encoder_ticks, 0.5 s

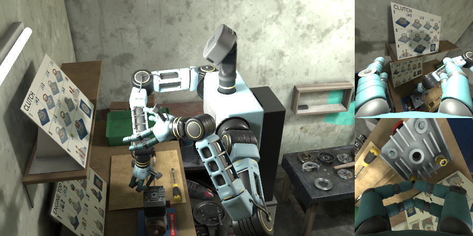R joints 93 9 -115 99 85 -69 43, 396 9 209, 7 -6 -100, 68 74 0, 1, tips 19 -9 108, 19 8 108, -19 5 107, -19 -5 107. L joints 12 70 40 143 -80 69 -58, 385 204 640, 74 -59 -32, -54 -81 24, 112, tips 19 66 131, 19 -66 131, -19 -66 131, -19 66 131. Torso joints 866. Base. Camera 399 1167 1305, -11 -83 -55, -99 16 -3
3102,2153,743,3169,3011,1260,2540,1,19,-9,108,19,8,108,-19,5,107,-19,-5,107,2183,2839,2505,3680,1138,2829,1391,112,19,66,131,19,-66,131,-19,-66,131,-19,66,131,866,0,0,2048

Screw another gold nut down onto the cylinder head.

3076,2158,766,3162,3068,1222,3344,0,19,-2,103,19,-3,100,-19,-4,100,-19,4,100,2182,2837,2506,3679,1138,2830,1389,112,19,66,131,19,-66,131,-19,-66,131,-19,66,131,866,0,0,2048
